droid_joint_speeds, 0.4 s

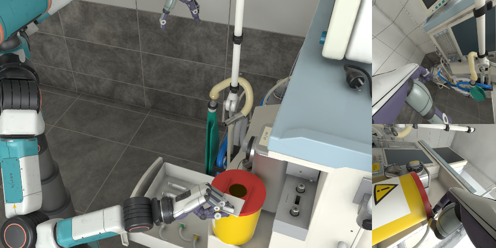R joints -19 37 46 108 65 -19 -50, 431 -619 391, 73 -53 -44, 62 24 75, 0, tips 17 38 117, 17 56 121, 6 32 78, -8 29 70, -16 30 60. L joints 112 10 -76 82 73 -99 69, 533 -72 608, 0 0 -100, -100 0 0, 93, tips 15 10 122, 21 -103 119, 4 -105 123, -13 -106 119, -28 -101 98. Torso joints 548. Camera 106 -1135 1225, 28 68 -67, 92 -39 0

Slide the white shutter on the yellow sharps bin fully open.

[0.35, -0.51, -0.05, -0.01, -0.27, 0.44, 0.06, 1.00, -0.002, -0.024, 0.016, -0.005, 0.020, 0.018, 0.003, -0.002, -0.009, 0.000, 0.000, -0.008, -0.001, 0.003, -0.004, 0.00, 0.00, 0.00, 0.00, 0.00, 0.00, 0.00, 0.00, 0.000, 0.000, 0.000, 0.000, 0.000, 0.000, 0.000, 0.000, 0.000, 0.000, 0.000, 0.000, 0.000, 0.000, 0.000, 0.000]
